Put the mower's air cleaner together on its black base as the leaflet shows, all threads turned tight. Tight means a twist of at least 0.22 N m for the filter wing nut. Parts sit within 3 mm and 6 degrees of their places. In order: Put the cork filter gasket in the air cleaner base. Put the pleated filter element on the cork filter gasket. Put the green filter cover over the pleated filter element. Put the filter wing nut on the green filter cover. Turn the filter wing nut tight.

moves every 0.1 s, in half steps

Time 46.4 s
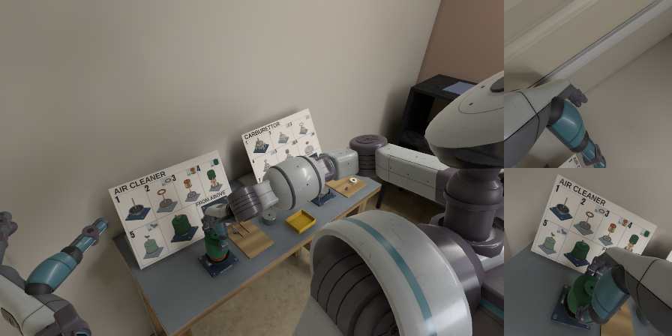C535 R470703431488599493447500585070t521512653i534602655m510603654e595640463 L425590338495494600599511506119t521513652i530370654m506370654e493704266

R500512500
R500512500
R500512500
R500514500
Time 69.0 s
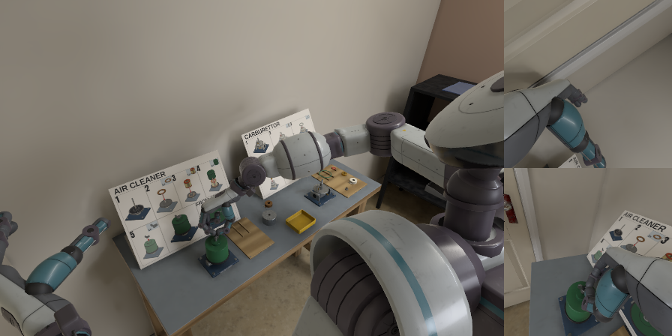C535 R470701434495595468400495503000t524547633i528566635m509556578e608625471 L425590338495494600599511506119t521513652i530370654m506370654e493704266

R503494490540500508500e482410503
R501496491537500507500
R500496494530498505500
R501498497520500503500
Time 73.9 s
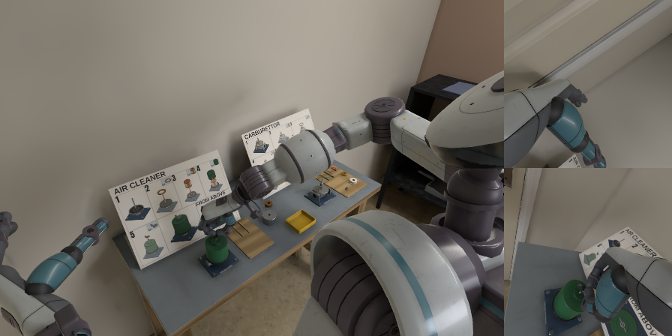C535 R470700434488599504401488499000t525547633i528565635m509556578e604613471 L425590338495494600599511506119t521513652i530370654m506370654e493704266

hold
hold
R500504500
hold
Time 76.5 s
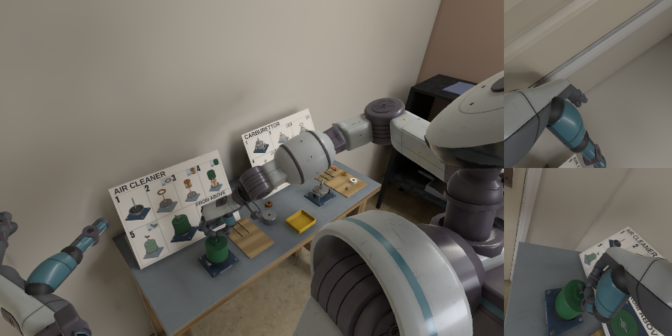C535 R470700433488599504401488499000t525547633i528565635m509556578e605613471 L425590338495494600599511506119t521513652i530370654m506370654e493704266

hold
hold
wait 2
R500502500
hold
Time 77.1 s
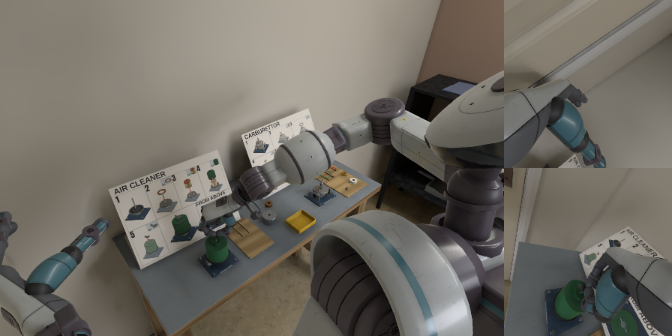C535 R470700433488599504401488499000t525547633i528565635m509556578e605613471 L425590338495494600599511506119t521513652i530370654m506370654e493704266

hold
hold
hold
R498498501
R501498502
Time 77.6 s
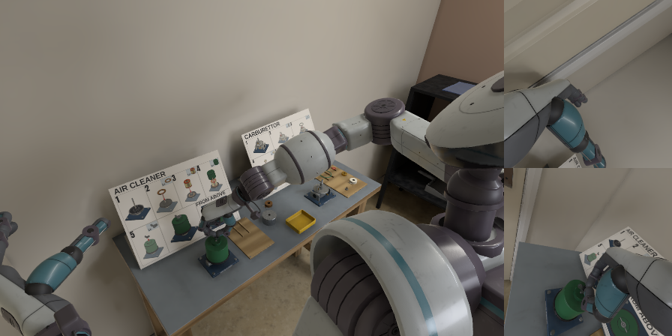C535 R470700433488599504401489499000t525547633i528565635m509556578e605613471 L425590338495494600599511506119t521514652i530370654m506370654e493704266

hold
R502496499
R501496497
hold
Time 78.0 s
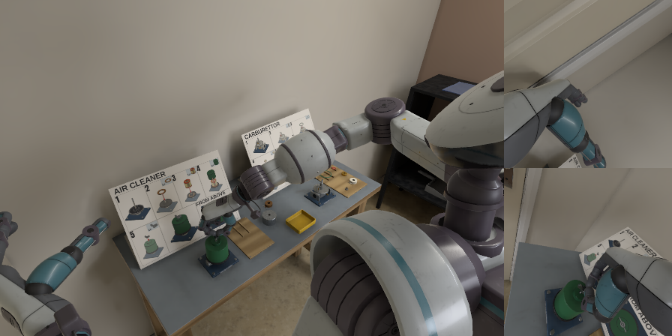C535 R470700433488599504401488499000t525547633i528565635m509556578e605613471 L425590338495494600599511506119t521513652i530370654m506370654e493704266

hold
R500502500
hold
R500502500
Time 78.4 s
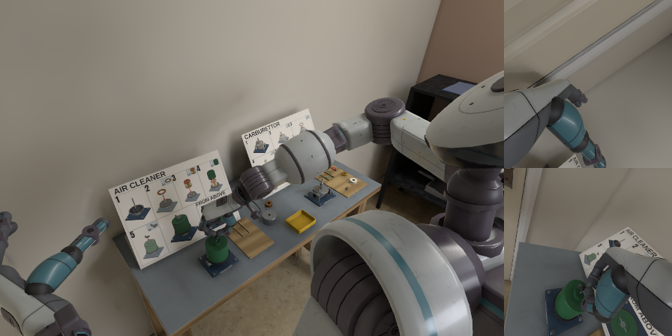C535 R470700433488599504401488499000t525547633i528565635m509556578e605613471 L425590338495494600599511506119t521513652i530370654m506370654e493704266

hold
R499502498
hold
R500502500t500504499
hold
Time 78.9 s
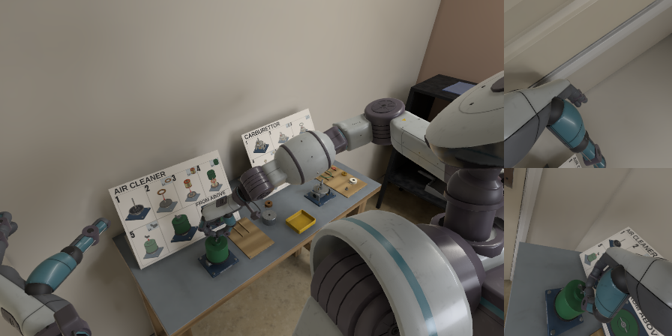C535 R470700433488599504401488499000t525547633i528565635m509556578e605614471 L425590338495494600599511506119t521513652i530370654m506370654e493704266

hold
R500502500
hold
R501502502
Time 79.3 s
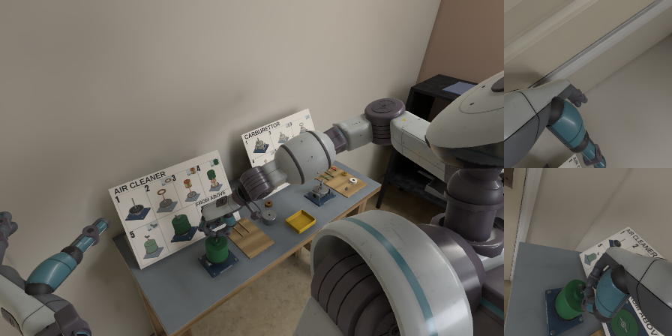C535 R470700433488599504401488499000t525547633i528565635m509556578e605614471 L425590338495494600599511506119t521513652i530370654m506370654e493704266

R500502500
R497500499
R498498501
R501500502
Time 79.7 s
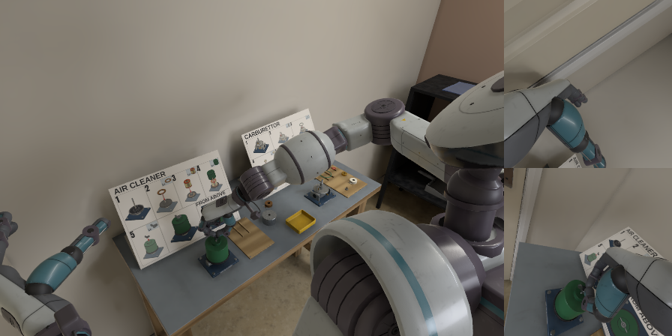C535 R470700433489599504401489499000t525547633i528566635m509556578e605614471 L425590338495494600599511506119t521513652i530370654m506370654e493704266

hold
hold
R500502500
hold
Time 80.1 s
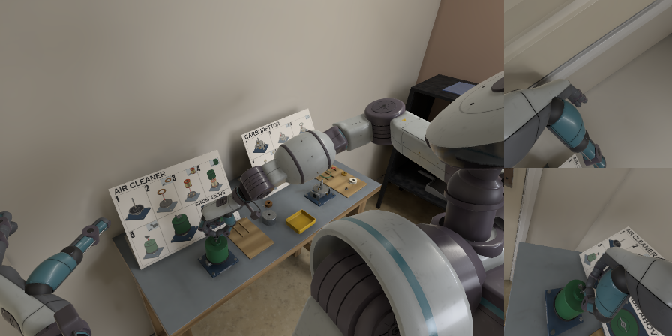C535 R470700433488599504401488499000t525547633i528566635m509556578e605614471 L425590338495494600599511506119t521513652i530370654m506370654e493704266

R496498500
hold
R496498501
R500496504
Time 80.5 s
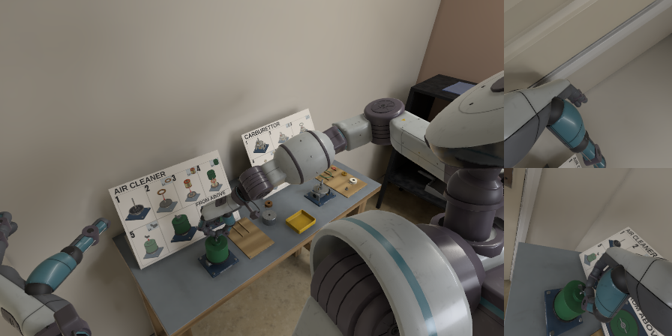C535 R469700433489599504401489499000t525547633i528566635m509556578e604614471 L425590338495494600599511506119t521513652i530370654m506370654e493704266

hold
R501498502
hold
R500502500
R500502500
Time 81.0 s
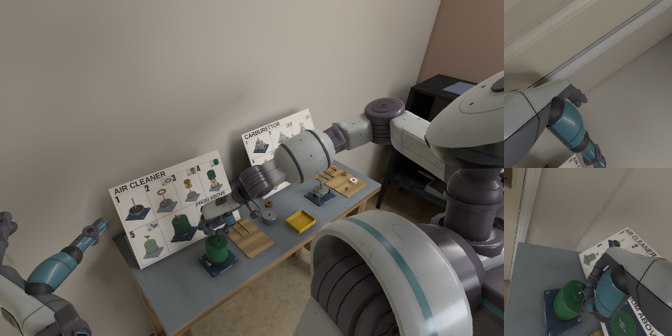C535 R469700434488599504401488499000t525547633i528566635m509556578e605613471 L425590338495494600599511506119t521513652i530370654m506370654e493704266

hold
R500502500
hold
R500502500
hold
R500502500
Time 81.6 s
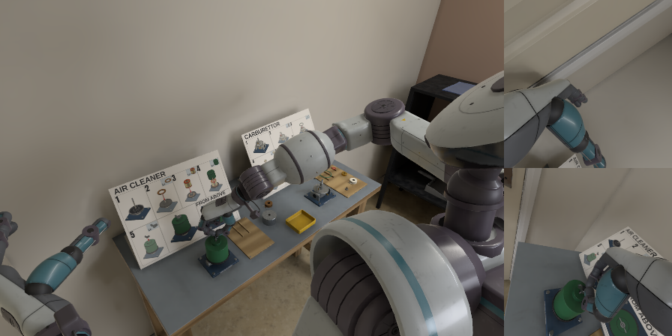C535 R469700434488599504401488499000t525547633i528566635m509556578e605614471 L425590338495494600599511506119t521513652i530370654m506370654e493704266

hold
R502502499
hold
R502500499
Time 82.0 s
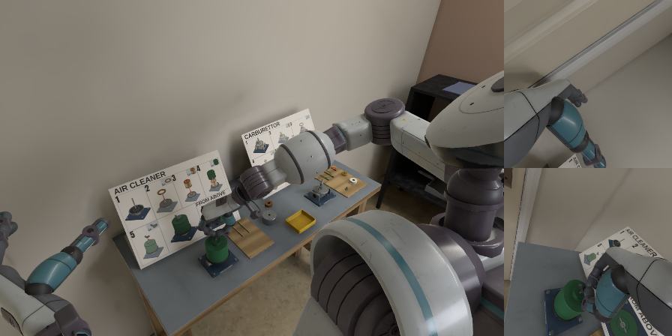C535 R470700434488599504401488499000t525547633i528566635m509556578e605614471 L425590338495494600599511506119t521513652i530370654m506370654e493704266

R502498499
hold
R498500501
R498502501
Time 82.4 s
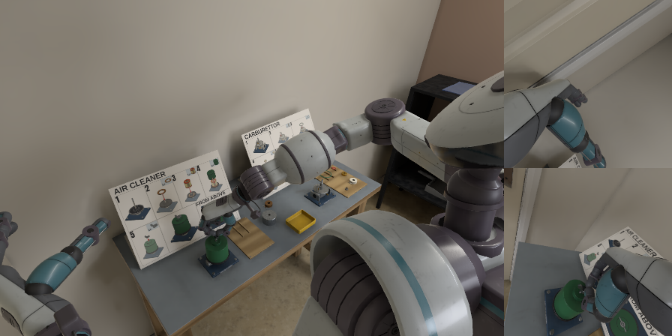C535 R470700434488599504401488499000t525547633i528566635m509556578e605614471 L425590338495494600599511506119t521513652i530370654m506370654e493704266

hold
R500502500
R503502501
R504500499
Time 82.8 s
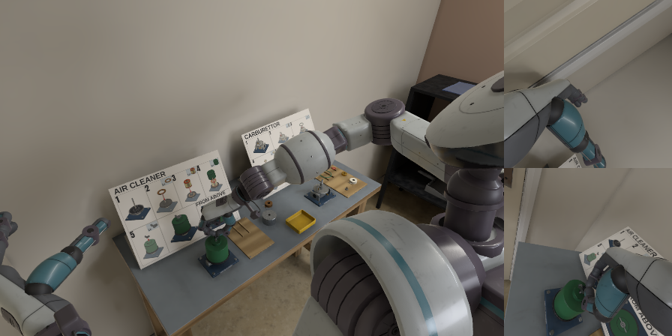C535 R470700434488599504401488499000t525547633i528566635m509556578e605614471 L425590338495494600599511506119t521513652i530370654m506370654e493704266

R504498499
R500500500
hold
R498502501
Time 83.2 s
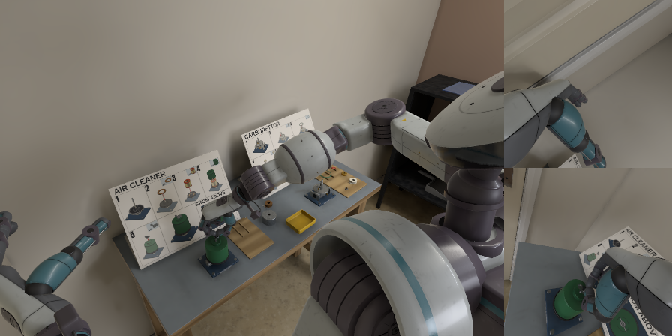C535 R470700434488599504401488499000t525547633i528566635m509556578e605614471 L425590338495494600599511506119t521513652i530370654m506370654e493704266

hold
R500504500
hold
R501500497
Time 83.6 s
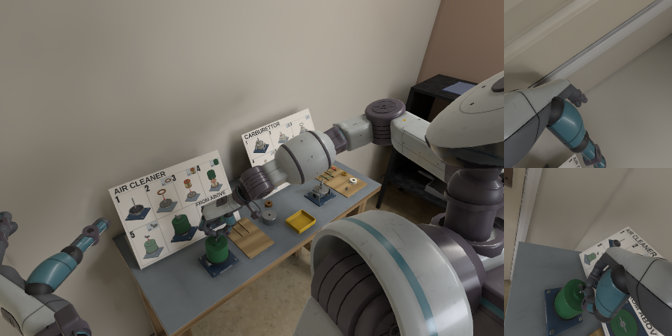C535 R470700434488599504401488499000t525547633i528566635m509556578e605614471 L425590338495494600599511506119t521513652i530370654m506370654e493704266

R502500495
hold
R499496498
R499496498
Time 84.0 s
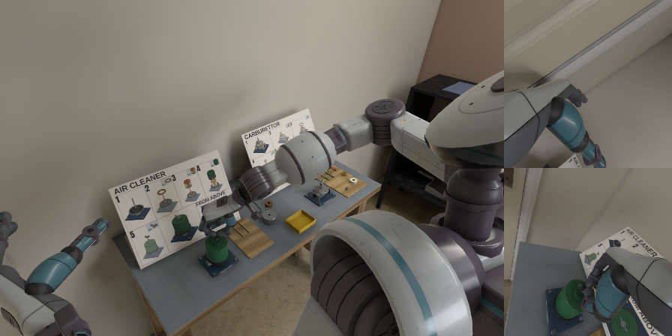C535 R470700433489599504401489499000t525547633i528566635m509556578e605614471 L425590338495494600599511506119t521513652i530370654m506370654e493704266

R497496497
R497496497
hold
R498498501
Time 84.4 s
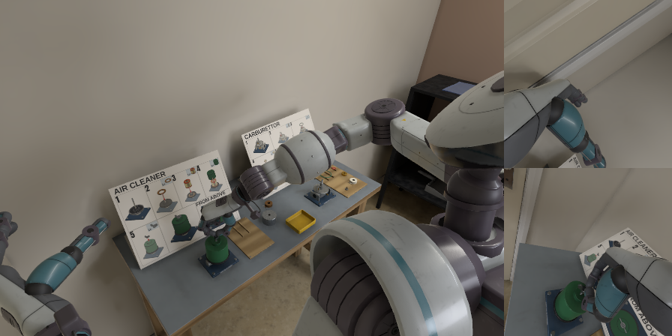C535 R470699432488599504401488499000t525547633i528566635m509556578e605614471 L425590338495494600599511506119t521513652i530370654m506370654e493704266

R500502500
R500502500
R500502500
hold
R500502500
